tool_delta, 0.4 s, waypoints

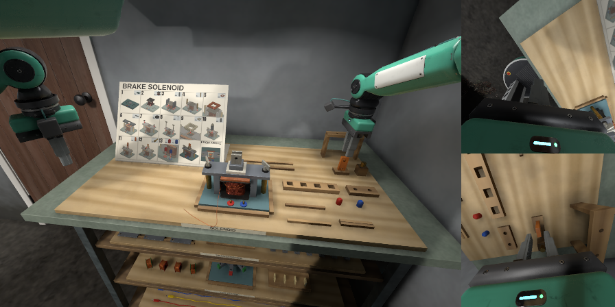R 390 344 606, -1 100 0, 13 0 99, 25. L -400 270 433, 0 100 1, 75 -1 66, 0. Base. Camera 448, 0 50 86, 100 0 0

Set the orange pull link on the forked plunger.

R502502535500500499500 L500500500 B500500500
